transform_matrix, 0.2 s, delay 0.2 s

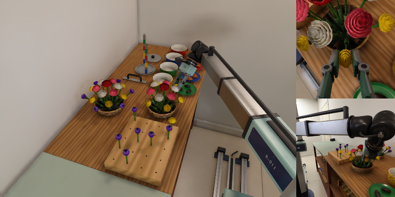R 697 499 75, -56 34 -76, 64 76 -13, 22. Camera -258 335 773, 73 25 -64, 33 -94 1
matrix: -0.533 0.637 -0.557 0.697 0.554 0.760 0.340 0.499 0.640 -0.127 -0.758 0.075; gripper: 0.022

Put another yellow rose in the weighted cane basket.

matrix: -0.534 0.637 -0.556 0.692 0.554 0.760 0.340 0.503 0.639 -0.126 -0.759 0.068; gripper: 0.021
